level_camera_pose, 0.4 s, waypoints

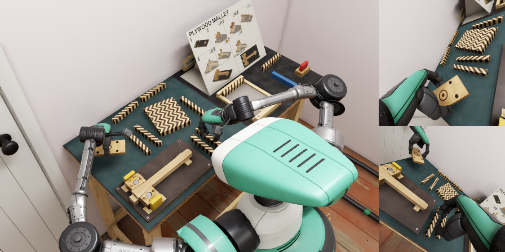R 71 963 803, 0 100 0, -76 0 65, 26, tips 15 26 125, 24 67 125, 6 67 125, -10 40 66, -22 39 60. L -295 1009 794, -3 100 2, 13 2 -99, 52, tips 14 -11 124, 24 -78 125, 6 -78 125, -10 -43 56, -22 -42 51. Base. Camera 1116, 0 75 66, 100 0 0
R518741451500600500424500565026t500500500i500500500m500500500r500500500l500500500 L426752449497600502513502401052t500500500i500500500m500500500r500500500l500500500 B500500500

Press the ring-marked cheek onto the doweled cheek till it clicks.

R518741451500600500424500565025i500499500r500501499 L448752426500600502455502411037t503463491i498519497m499518495
